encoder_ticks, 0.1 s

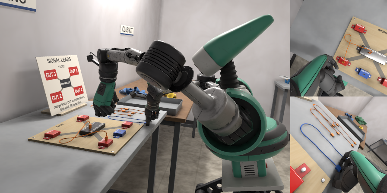R joints 120 71 -109 127 -119 106 -53, 455 -336 -5, 2 0 -100, 27 -96 1, 14, tips 18 26 106, 17 68 107, 7 43 74, -10 40 66, -21 39 59. L joints 148 38 -119 98 128 -77 113, 504 66 152, -23 -68 -69, -39 -59 71, 11, tips 17 -28 106, 18 -66 108, 6 -43 74, -10 -40 66, -21 -39 60. Torso joints 156. Base. Camera 122 1085 419, 24 -95 -19, -96 -26 8
3408,2859,803,3493,696,3255,1445,14,18,26,106,17,68,107,7,43,74,-10,40,66,-21,39,59,3727,2481,693,3164,3502,1177,3337,11,17,-28,106,18,-66,108,6,-43,74,-10,-40,66,-21,-39,60,156,0,0,2048

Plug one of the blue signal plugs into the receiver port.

3406,2858,802,3491,697,3253,1446,11,18,29,107,17,65,108,7,43,74,-10,40,66,-21,39,59,3726,2480,693,3163,3503,1177,3336,11,17,-28,106,18,-66,108,6,-43,75,-10,-40,67,-21,-39,60,156,0,0,2048
